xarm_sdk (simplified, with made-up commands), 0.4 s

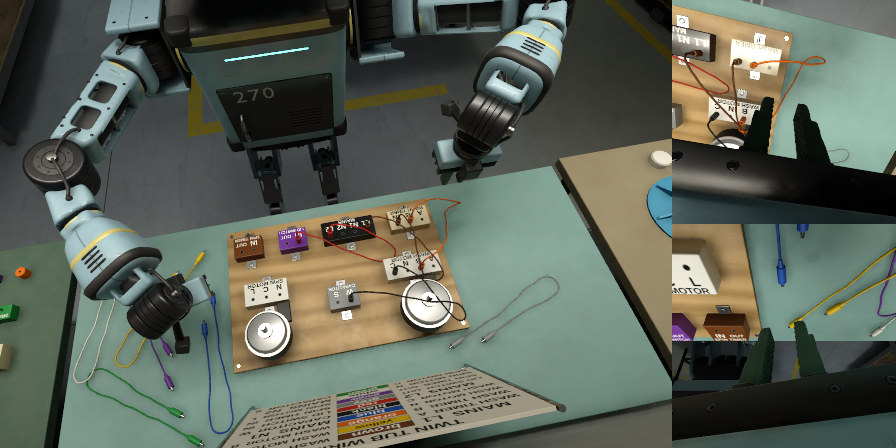R 483 -244 112, -48 -3 -87, 24 -97 -10, 23. L 380 340 234, -15 0 -99, 1 100 -1, 23. Base. Camera 816 53 916, -48 4 -88, 16 99 -5
right.set_servo_cartesian([482.9, -244.3, 111.9, -173.6, 28.4, 16.8])
right.set_gripper_position(175)
left.set_servo_cartesian([380.0, 340.4, 233.9, -179.7, -8.7, 179.5])
left.set_gripper_position(175)
base.move(0.0, 0.0, 0.0)

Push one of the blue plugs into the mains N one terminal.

right.set_servo_cartesian([493.7, -233.6, 75.8, -179.7, 32.3, 6.6])
left.set_servo_cartesian([379.8, 340.4, 233.9, -179.7, -8.7, 179.5])
base.move(0.0, 0.3, 0.0)
